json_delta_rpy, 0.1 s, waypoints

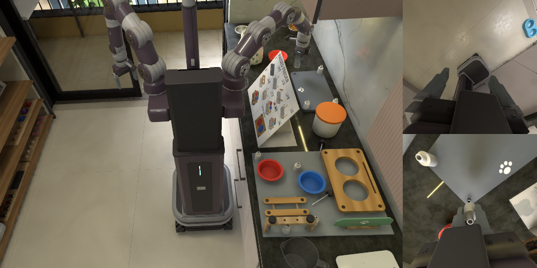R 374 -589 103, 1 -1 -100, -87 50 -1, 27. L 240 368 143, 0 0 -100, 64 -77 0, 94. Base. Camera -1088 -27 1260, 64 1 -77, -4 -100 -4

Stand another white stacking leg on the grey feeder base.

{"right": {"position": {"x": 3.8, "y": 1.9, "z": -16.9}, "rotation": {"roll": 0.1, "pitch": 0.3, "yaw": 0.0}, "grip": 0.00}, "left": {"position": {"x": -0.7, "y": 0.0, "z": 0.2}}, "base": {"forward": 0.7, "left": 0.0, "turn_left": 0.0}}
